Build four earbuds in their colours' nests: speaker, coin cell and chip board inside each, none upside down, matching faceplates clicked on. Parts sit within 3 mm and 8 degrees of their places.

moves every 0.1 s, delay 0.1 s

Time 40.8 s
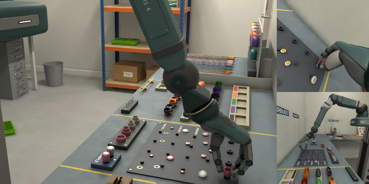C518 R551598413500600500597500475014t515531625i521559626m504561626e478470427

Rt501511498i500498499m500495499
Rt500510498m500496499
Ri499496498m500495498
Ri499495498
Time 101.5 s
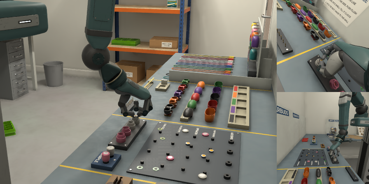C518 R499598483499599514600500510001t518534607i519555608m507545563e474458470

Rt500495501i500504500
Rt499493501i499509500m500499503
Rt499498500m500499506
Rm500500506
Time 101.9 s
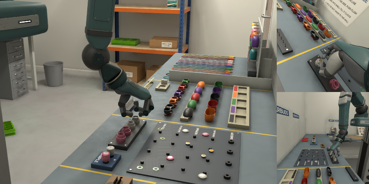C518 R499598483499599514600500510010t518528607i518562608m507544565e474458470

Ri500501499m500500506
Rm500500505
hold
Rm500500502
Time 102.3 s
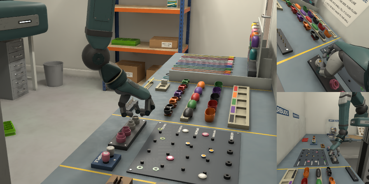C518 R499598483499599514600500510009t517529607i518564607m507544572e474458470

hold
hold
R501495499
R503491497500501500500
R512491489499502500500
